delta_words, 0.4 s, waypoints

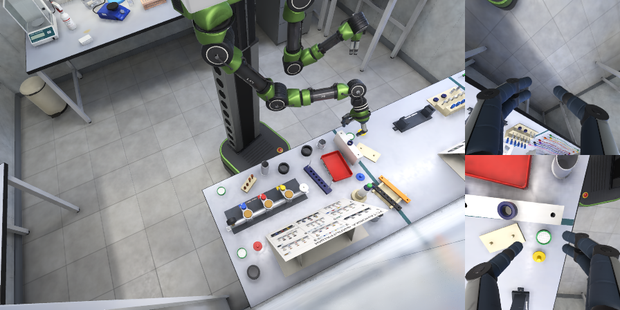R 489 1109 728, -1 100 -1, -57 0 82, 62, tips 0 -40 145, 12 39 147, -12 39 147. L 574 1012 1193, 19 98 5, 31 -11 94, 34, tips 0 26 145, 12 -25 146, -12 -25 146. Base. Camera 1218, -9 87 48, 99 10 0

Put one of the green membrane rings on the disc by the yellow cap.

R right 25 down 75 away 19 ccw 12 open 1t500500500i500500500m500500500 L right 0 close 1t500500500i500499500m500500500 B500500500
